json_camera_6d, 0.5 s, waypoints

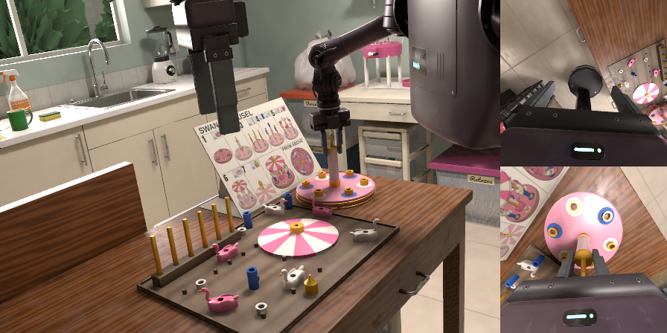R 247 -49 1473, 13 94 31, 98 -16 9, 33. L -38 -62 549, 13 94 31, -26 -27 93, 110. Base. Camera 586, -13 -94 -31
{"right": {"position": [0.247, -0.049, 1.473], "rotation": [-0.132, -0.295, 0.946, 0.983, -0.162, 0.087], "gripper": 0.033}, "left": {"position": [-0.038, -0.062, 0.549], "rotation": [-0.957, 0.200, -0.212, -0.261, -0.267, 0.928], "gripper": 0.110}, "base": [0.000, 0.000, 0.000]}

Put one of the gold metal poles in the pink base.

{"right": {"position": [0.246, -0.050, 1.474], "rotation": [-0.120, -0.299, 0.947, 0.985, -0.158, 0.075], "gripper": 0.046}, "left": {"position": [-0.037, -0.062, 0.549], "rotation": [-0.957, 0.200, -0.212, -0.261, -0.267, 0.928], "gripper": 0.110}, "base": [0.000, 0.000, 0.000]}
